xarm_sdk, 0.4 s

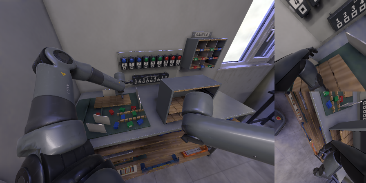R 452 19 165, 22 -70 -67, 41 69 -59, 40, tips 17 19 124, 26 75 125, 6 75 125, -15 75 121. L 488 644 89, -3 2 -100, -41 -91 -1, 96, tips 17 36 107, 32 -130 106, 6 -131 108, -20 -131 104. Base. Head 45 33. Camera 114 63 547, 60 59 -54, 70 -71 0
right.set_servo_cartesian([451.9, 19.2, 165.0, -138.9, 26.6, 170.5])
right.set_gripper_position(356)
right.move_thumb(17.2, 18.5, 123.9)
right.move_index(26.1, 75.3, 124.8)
right.move_middle(5.6, 75.1, 124.7)
right.move_ring(-15.1, 75.1, 121.1)
left.set_servo_cartesian([487.9, 643.9, 88.6, -179.7, 2.1, -23.9])
left.set_gripper_position(850)
left.move_thumb(16.6, 36.0, 106.7)
left.move_index(31.8, -129.7, 106.1)
left.move_middle(5.6, -130.9, 107.7)
left.move_ring(-20.5, -130.6, 103.6)
base.move(0.0, 0.0, 0.0)
head.move(44.7, 32.9)

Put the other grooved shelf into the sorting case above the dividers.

right.set_servo_cartesian([437.9, 28.1, 175.4, -128.4, 33.3, 193.2])
right.set_gripper_position(358)
right.move_thumb(17.2, 18.3, 123.9)
right.move_index(25.8, 75.4, 124.8)
right.move_ring(-14.7, 75.1, 121.1)
left.set_servo_cartesian([488.0, 643.7, 88.7, -179.7, 2.1, -23.9])
left.move_thumb(16.7, 36.6, 105.9)
left.move_index(31.8, -129.4, 106.0)
left.move_middle(5.6, -130.6, 107.3)
left.move_ring(-20.2, -130.6, 103.5)
base.move(-0.1, 0.0, 0.0)
head.move(44.5, 33.0)
